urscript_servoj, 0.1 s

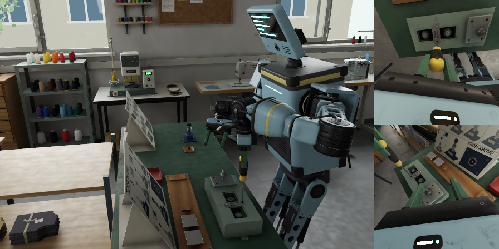R joints 31 1 -34 126 -149 86 173, 391 61 1069, 42 73 -54, 87 -50 1, 64. L joints 106 66 -90 127 97 -95 -138, 338 293 1087, -2 1 -100, -33 -94 -1, 33. Torso joints 512. Base. Camera 711 1286 1619, -15 -93 -34, -99 17 -2
servoj([0.5410, 0.0143, -0.5905, 2.2053, -2.6078, 1.4998, 3.0140]) # right
rq_move(107) # right
servoj([1.8566, 1.1560, -1.5778, 2.2222, 1.6952, -1.6521, -2.4111]) # left
rq_move(179) # left
set_torso([0.512])
set_base([0.000, 0.000, 0.0000])

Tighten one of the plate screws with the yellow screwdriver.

servoj([0.5458, 0.0126, -0.5904, 2.2079, -2.6088, 1.5036, 3.0155]) # right
servoj([1.8742, 1.1546, -1.5926, 2.2308, 1.6888, -1.6498, -2.7868]) # left
rq_move(210) # left
set_torso([0.511])
